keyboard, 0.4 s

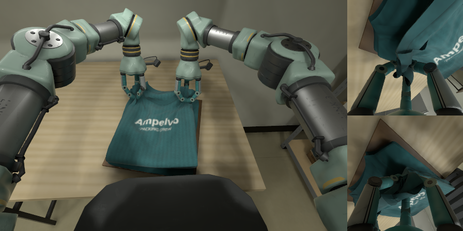R 49 447 449, -2 95 -31, -1 -31 -95, 2, tips 0 -14 144, 6 5 142, -4 4 141. L -146 448 475, -3 95 -31, 82 -16 -55, 6, tips 0 10 147, 5 -10 146, -11 -2 147. Base. Head -3 50. Camera 537, 0 77 64, 100 0 0

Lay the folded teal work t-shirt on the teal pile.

R> f1 w1 z22 L> d1 f1 z39
